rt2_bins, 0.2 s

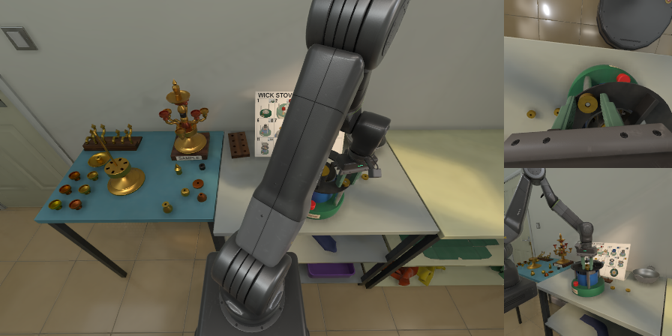R 388 -315 972, 0 0 -100, -20 98 0, 38. Base. Head 0 48. Camera -90 -2 1575, 67 0 -74, 0 -100 0

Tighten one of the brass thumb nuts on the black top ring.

0 128 128 128 128 128 208 167 128 128 128 128 128
